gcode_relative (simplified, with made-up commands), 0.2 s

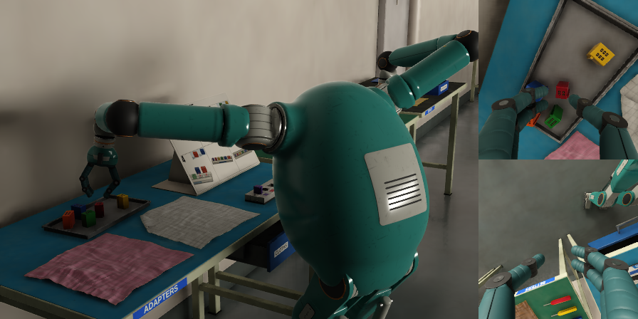R 249 -472 980, -1 0 -100, -2 100 0, 40, tips 0 -29 145, 12 28 146, -12 28 146. L 522 485 882, 11 16 -98, -57 -80 -19, 31, tips 0 25 145, 12 -23 146, -12 -23 147. Base. Camera -1154 1159 1481, 78 -56 -28, -59 -81 -2

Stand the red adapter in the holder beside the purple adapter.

T1 G91 G1 X0.0 Y0.0 Z0.0 A0.0 B0.0 C0.0 S39.9
T2 G91 G1 X-1.4 Y-1.9 Z-12.1
